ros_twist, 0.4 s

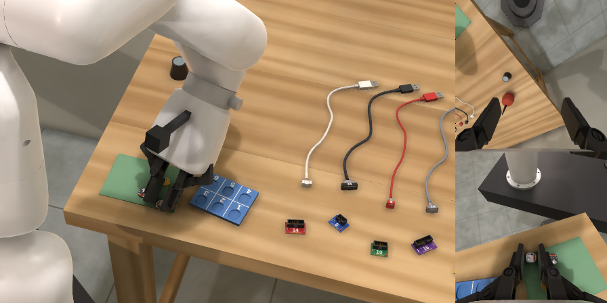R 323 -220 31, -67 -21 -71, -30 95 0, 23. L 462 90 215, 0 0 -100, 0 100 0, 89. Camera -52 -792 925, 42 49 -76, 78 -63 3

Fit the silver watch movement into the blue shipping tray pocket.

right_twist: {linear: {x: 0.000, y: 0.000, z: 0.002}, angular: {x: 0.00, y: 0.00, z: 0.00}}
right_gripper: {position: 0.017}
left_twist: {linear: {x: 0.000, y: 0.000, z: 0.000}, angular: {x: 0.00, y: 0.00, z: 0.00}}
left_gripper: {position: 0.089}
